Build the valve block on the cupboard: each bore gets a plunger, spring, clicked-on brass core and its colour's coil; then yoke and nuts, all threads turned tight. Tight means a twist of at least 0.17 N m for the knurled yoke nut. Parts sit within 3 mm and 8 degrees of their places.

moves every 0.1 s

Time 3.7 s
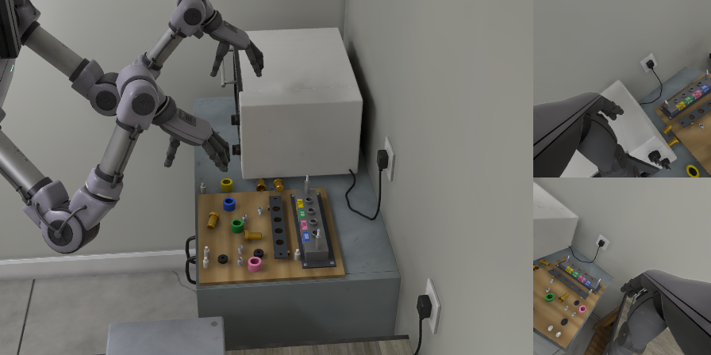C537 R462748599500600500600500508096t515488623i526605624m505606625r484606622l460602603e401762562 L480758714500600500400500492096t515512623i526395624m505394625r484394622l460398603e400763696

hold
B501501504
B503503515
B507507530
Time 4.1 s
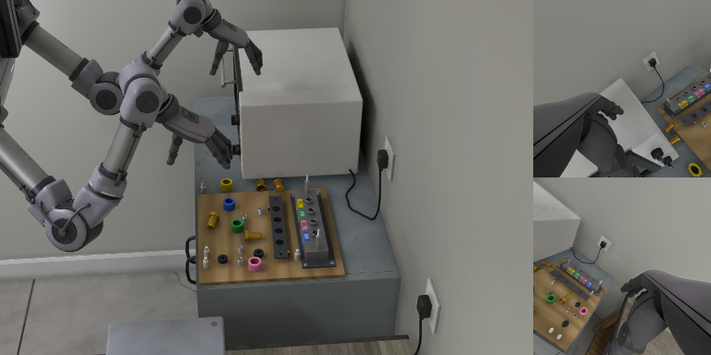C537 R463748602500600500600500510096t515488623i526605624m505606625r484606622l460602603e403762563 L479758717500600500400500490096t515512623i526395624m505394625r484394622l460398603e400763697

B511511545
B514515557
B515517567
B516518573
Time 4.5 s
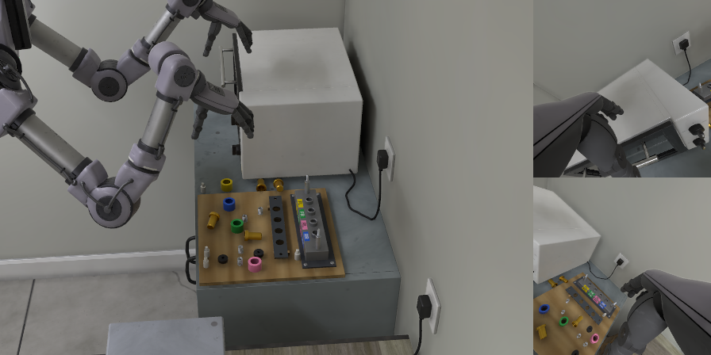C537 R476748633500600500596500527096t515488623i526605624m505606625r484606622l460602603e420762582 L471758749500600500404500473096t515512623i526395624m505394625r484394622l460398603e397764713

B517519577
B517519577
B516518574
B515516567
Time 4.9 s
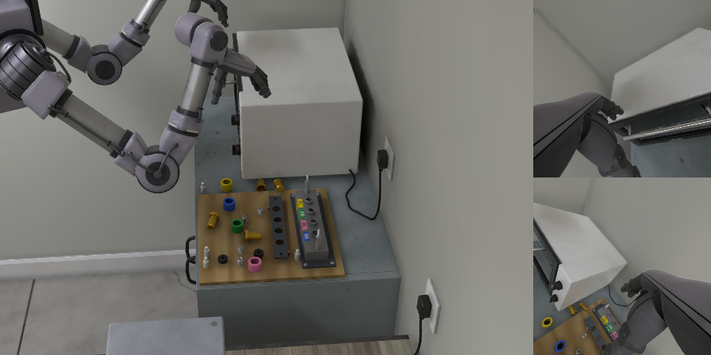C537 R482748669500600500589500545096t515488623i526605624m505606625r484606622l460602603e440762611 L455758782500600500411500455096t515512623i526395624m505394625r484394622l460398603e388764734

B513514557
B510511543
B507507530
B503503514
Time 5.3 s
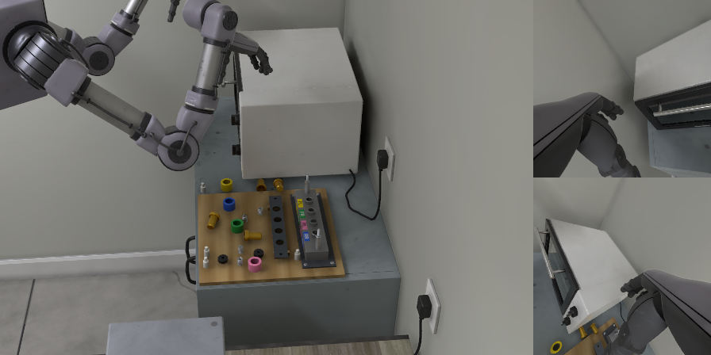C537 R483748695500600500582500557096t515488623i526605624m505606625r484606622l460602603e448762632 L440758804500600500418500443096t515512623i526395624m505394625r484394622l460398603e381764747

hold
hold
hold
hold
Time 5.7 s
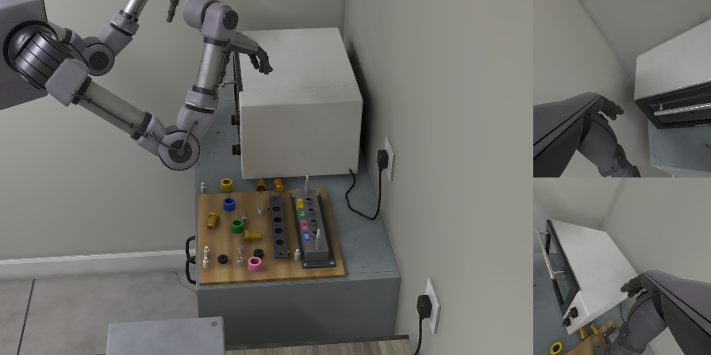C537 R483748695500600500582500557096t515488623i526605624m505606625r484606622l460602603e448762632 L440758803500600500418500443096t515512623i526395624m505394625r484394622l460398603e381764747

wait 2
Rm500487500r500495501
Rm500461491r502472499l503485506
Rm500443468r505441477l510455501
Ri500499500m500453453r504441451l513438477
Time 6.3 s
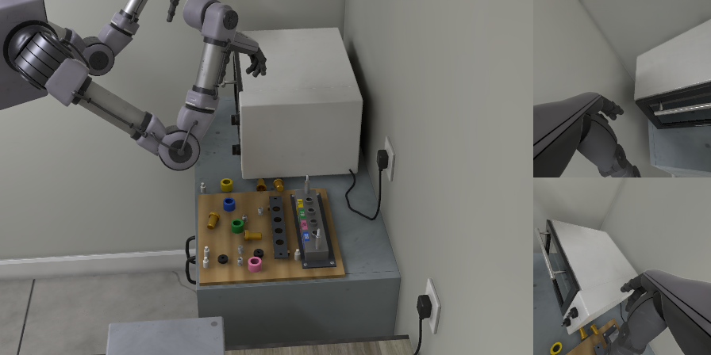C537 R483748695500600500582500557078t515488623i526605624m505556606r488560612l467571609e449762632 L440758803500600500418500443096t515512623i526395624m505394625r484394622l460398603e381763747

Rm500476459r502466451l509453453
Rr500491467l503480459
Rm500499493
Rr500500495l500500494
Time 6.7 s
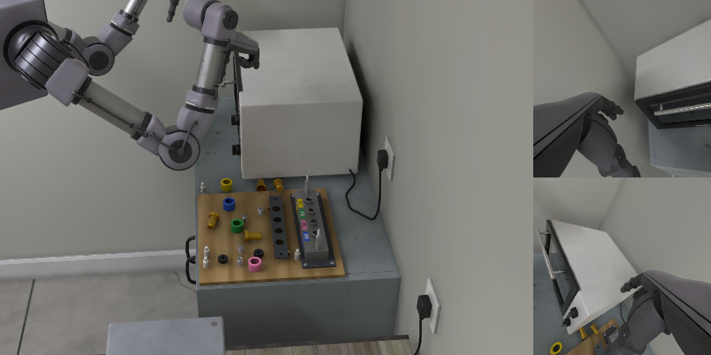C537 R483748695500600500582500557071t515488623i526604624m505543575r489540568l473537563e449762632 L440758803500600500418500443096t515512623i526395624m505394625r484394622l460398603e381763747

Rl500501496
R500500501501500500500
R499501503503501500500
R498501505505501501500
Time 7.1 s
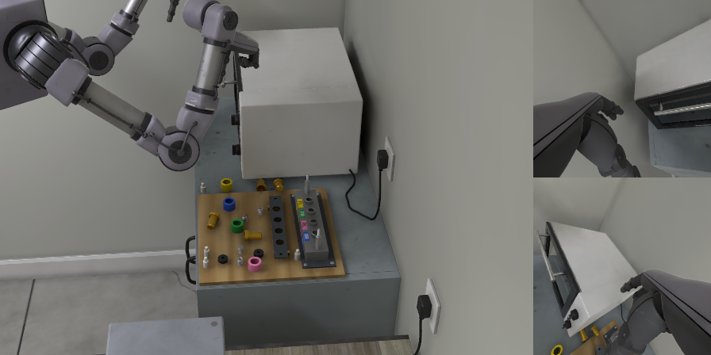C537 R482748696500600502583499556071t515488623i526604624m505543574r489540567l473538560e448762632 L440758803500600500418500443096t515512623i526395624m505394625r484394622l460398603e381763747

R498502508507502501500
R497502510510502502500
R495502512513503503500
R493501514515503504500
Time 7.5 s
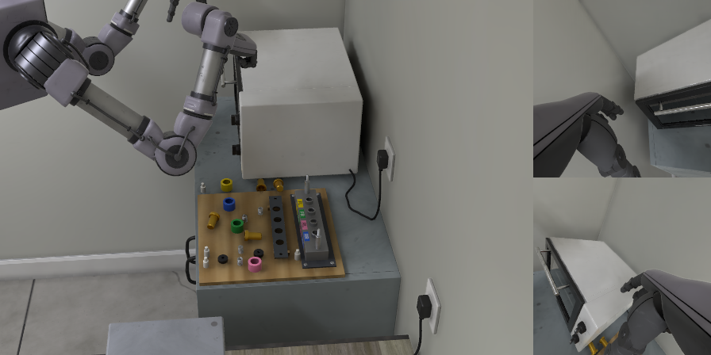C537 R481749701497598517585493553071t515488623i526604624m505543574r489540567l473538560e447764629 L440758803500600500418500443096t515512623i526395624m505394625r484394622l460398603e381763747

R491500517518504506500
R488499519521504508500
R486496519523504510500
R483494519526505513500
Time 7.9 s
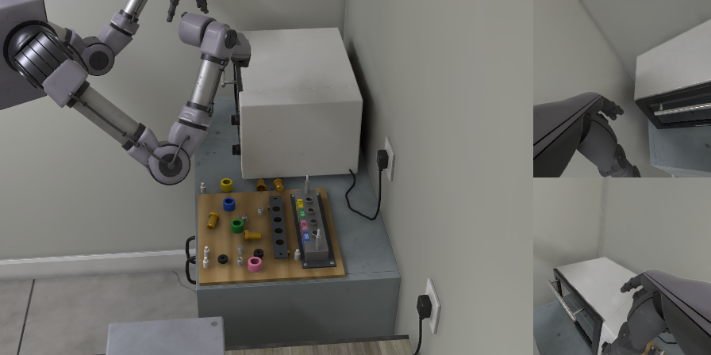C537 R475747710488588546588489545071t515488623i526604624m505543574r489540567l473538560e443767624 L440758803500600500418500443096t515512623i526395624m505394625r484394622l460398603e381763747

R481490518527505516500
R478487516529505520500
R477482514531504524500
R477478510533504528500
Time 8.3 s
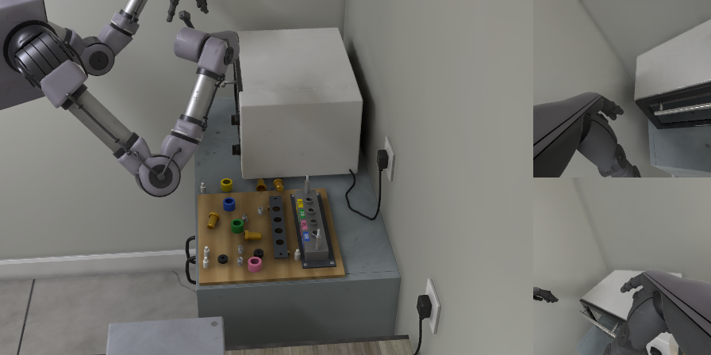C537 R466740717470556577593499536071t515488623i526604624m505543574r489540567l473538560e438770617 L440758803500600500418500443096t515512623i526395624m505394625r484394622l460398603e381763747

R478473506534504533500
R480469500535504538500
R484466494536503542500
R489464487536502545500
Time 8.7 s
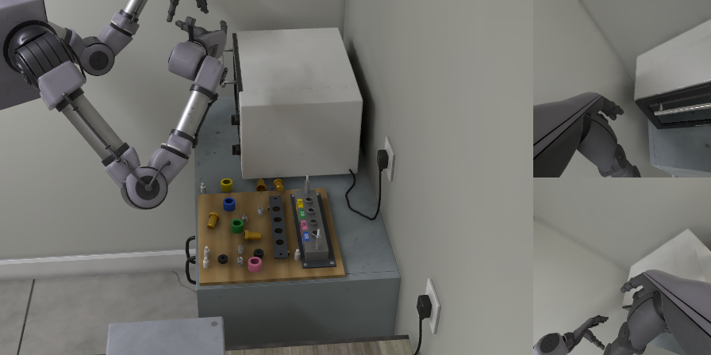C537 R458724717461493592587531539071t515488623i526604624m505543574r489540567l473538560e431772607 L440758803500600500418500443096t515512623i526395624m505394625r484394622l460398603e381763747

R496462481538501549500
R504463475538500552500
R512466470538498555500
R519470464539495557500
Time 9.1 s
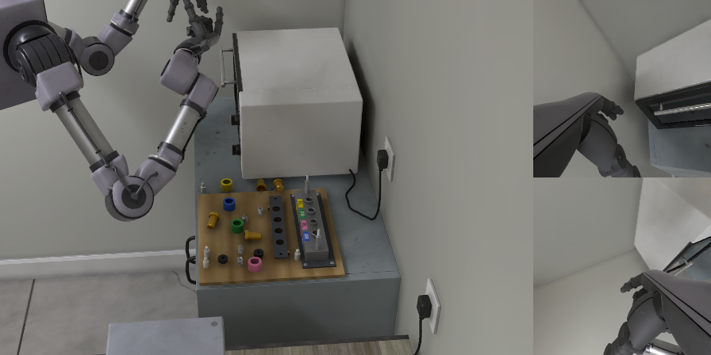C537 R461707705493429570550558565071t515488623i526604624m505543574r489540567l473538560e424772598 L440758803500600500418500443096t515512623i526395624m505394625r484394622l460398603e381763747

R525477462540494557500
R529485460540493557500
R532493459542492557500
R534503460542492555500e486503493
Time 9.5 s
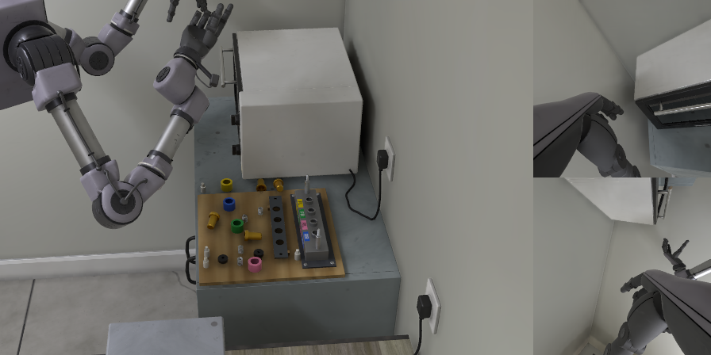C537 R476701687553419526502532595071t515488623i526604624m505543574r489540567l473538560e419772592 L440758803500600500418500443096t515512623i526395624m505394625r484394622l460398603e381763747

R534512462544492554500e487504495
R533520462546492553500e487502494
R530528465546494551500e488503495
R528536466547496550500
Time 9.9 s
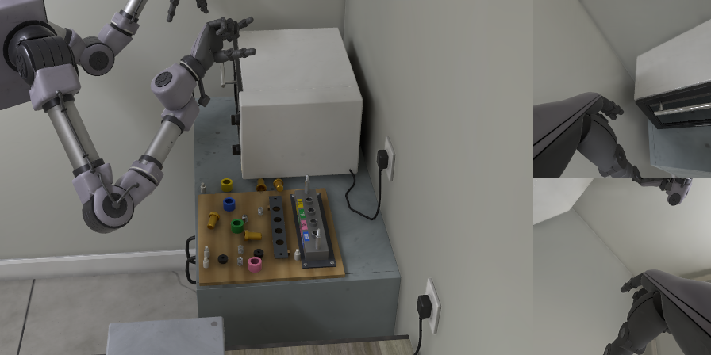C537 R491713671596473497492464593071t515488623i526604624m505543574r489540567l473538560e414772588 L440758803500600500418500443096t515512623i526395624m505394625r484394622l460398603e381764747

R524543468546499547500
R519549470545503546500
R514554470543507544500
R508560471542511543500
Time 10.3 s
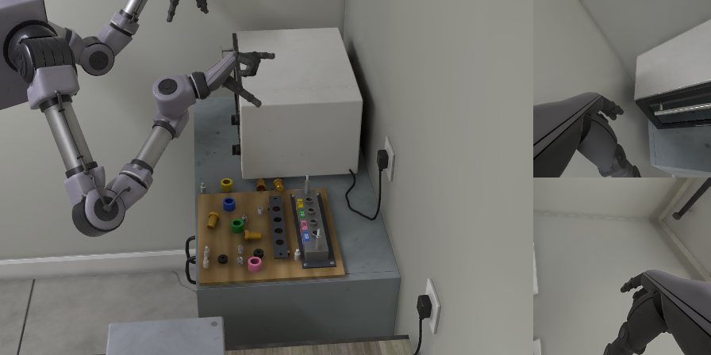C537 R498736660592539496534423554071t515488623i526604624m505543574r489540567l473538560e410772585 L440758803500600500418500443096t515512623i526395624m505394625r484394622l460398603e381763747

R503562469539515540500
R497566468536520539500
R490565467531524536500
R483564467526527534500
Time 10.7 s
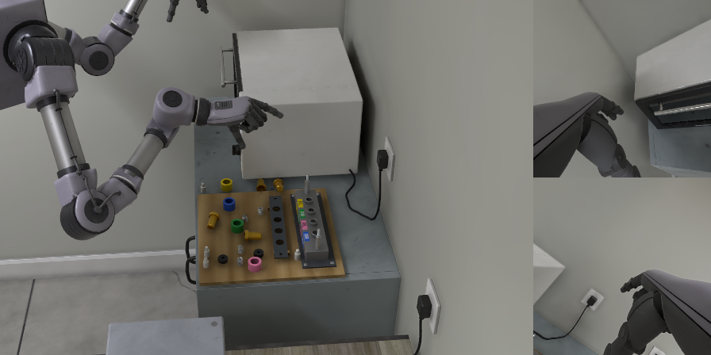C537 R495764647559580505580441500071t515488623i526604624m505543574r489540567l473538560e405769580 L440758803500600500418500443096t515512623i526395624m505394625r484394622l460398603e381763747

R478558467521528530500
R474553467516528527500
R471549466512528525500
R470541468508527521500
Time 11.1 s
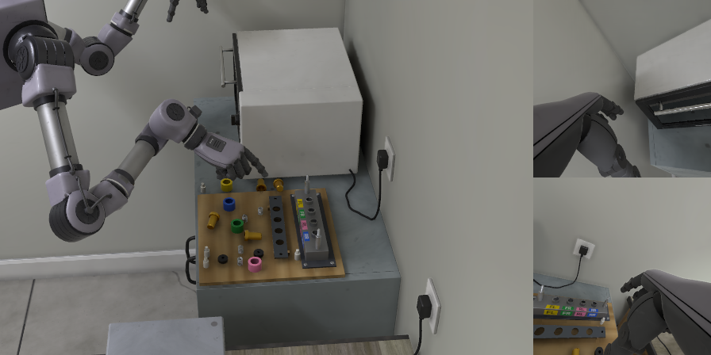C537 R483786634529595508587477457071t515488623i526604624m505543574r489540567l473538560e401767576 L440758803500600500418500443096t515512623i526395624m505394625r484394622l460398603e381763747

R470534470504525518500
R470529473502524516500
R473522475500521514500
R475518478499518511500
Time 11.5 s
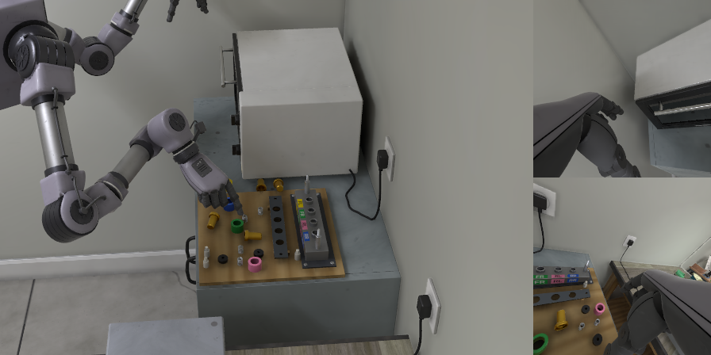C537 R470797623510599505572496431071t515488623i526604624m505543574r489540567l473538560e398765573 L440758803500600500418500443096t515512623i526395624m505394625r484394622l460398603e381763747

R478514481498515509500
R481511484498513507500
R485507488498510506500
R489504491498507504500
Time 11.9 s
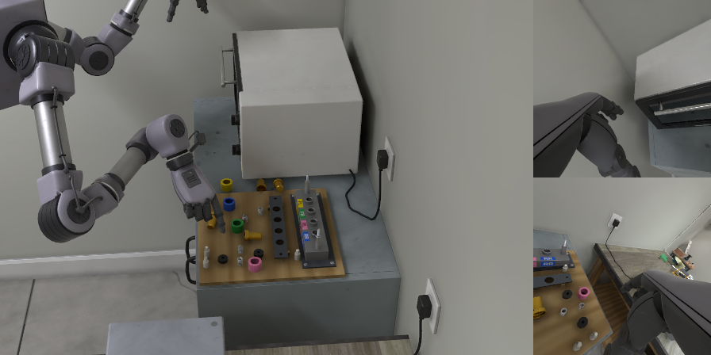C537 R463802617502600501559500419071t515488623i526604624m505543574r489540567l473538560e397763572 L440758803500600500418500443096t515512623i526395624m505394625r484394622l460398603e381763747

R493503495499504503500
R497502497499502501500
hold
hold
